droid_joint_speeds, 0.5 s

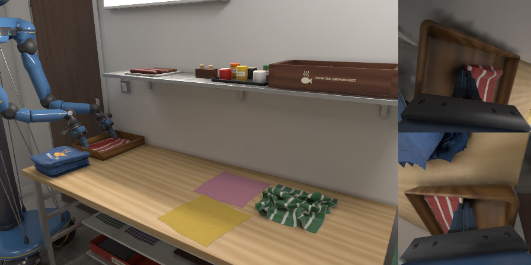R joints -45 16 68 -24 -69 -22, 504 84 42, 46 -7 -88, -84 30 -46, 4. L joints 10 7 80 -1 -55 -116, 584 303 42, 51 10 -85, 83 -31 46, 4. Torso joints 799. Base. Camera 1652 -1595 724, -23 93 -30, 97 24 -2

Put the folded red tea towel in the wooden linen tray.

[0.00, 0.00, 0.00, 0.00, 0.00, 0.00, 0.80, 0.00, 0.01, -0.01, 0.00, -0.03, 0.00, 0.80, 0.000, 0.000, 0.000, 0.000]
